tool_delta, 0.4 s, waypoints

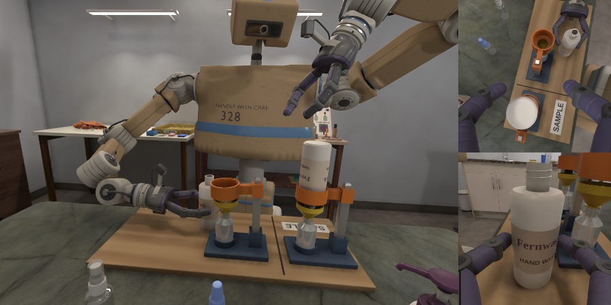R -48 257 513, 99 10 -6, -6 -1 -100, 49, tips 0 -33 146, 0 32 146. L 134 14 436, -53 84 -11, -18 2 98, 65, tips 0 41 146, 0 -40 147. Base. Camera 325, 1 23 97, 100 -3 0

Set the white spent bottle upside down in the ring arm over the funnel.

R500500500500500501482t500509498i500486497 L500499500500501500501t500500500i500500500 B500500500
